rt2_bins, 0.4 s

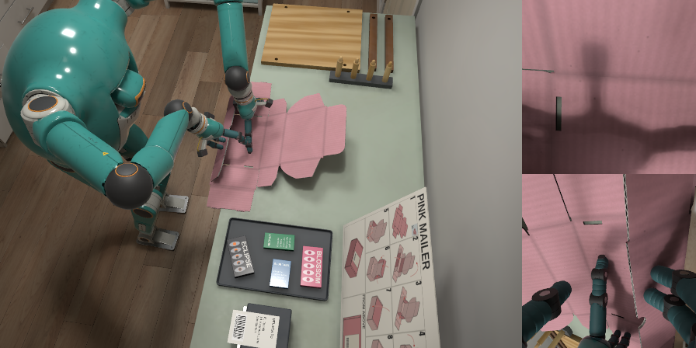R 459 -62 76, 48 27 -84, -88 13 -46, 70, tips 0 -44 145, 12 46 146, -12 41 147. L 507 63 -2, 18 3 -98, 3 -100 -2, 126, tips 0 103 125, 12 -102 129, -12 -103 128. Base. Camera 692 -752 1095, -11 50 -86, 99 16 -3

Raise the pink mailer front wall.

0 136 128 123 129 127 128 141 128 128 128 128 126 128 128 132 128 128 128 128 128 128 128 0 128 128 128 128 128 128 128 128 128 128 128 128
